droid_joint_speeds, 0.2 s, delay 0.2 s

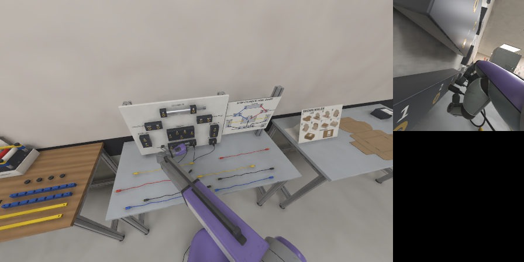R joints -51 69 257 -77 -87 129, 664 408 90, 61 -29 -74, 41 -68 61, 11, tips 18 26 104, 18 70 106, 7 35 83, -8 30 72, -18 31 65. Torso joints 696. Base. Camera 36 191 920, 70 15 -70, 21 -98 0

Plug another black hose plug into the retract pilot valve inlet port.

[-0.15, 0.01, -0.117, 0.05, -0.14, 0.02, 0.88, 0.000, 0.000, 0.000, 0.000, 0.000, 0.000, 0.000, 0.000, 0.000, -0.004, 0.002, 0.005, -0.001, 0.004, 0.006, 0.000, 0.000, 0.000, 0.00]
